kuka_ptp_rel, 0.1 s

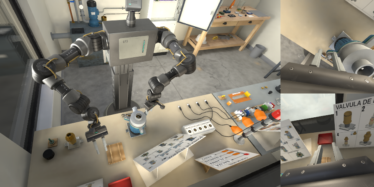R joints 98 52 -124 100 -18 -31 -62, 685 -364 259, 78 7 -62, 9 -100 0, 32. L joints 95 0 -115 93 -64 4 24, 483 24 168, -1 0 -100, 38 -93 0, 33. Torso joints 868. Base. Camera 985 -350 1082, -57 31 -76, 36 93 11

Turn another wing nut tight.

R: PTP_REL {A1 -0.06, A2 0.09, A3 -0.03, A4 0.13, A5 0.14, A6 -0.12, A7 -0.09}
L: PTP_REL {A1 -0.10, A2 -0.41, A3 0.24, A4 1.74, A5 -0.23, A6 -0.85, A7 3.46}
L: GRIP(33.7)
SET_torso({t1 0.9})
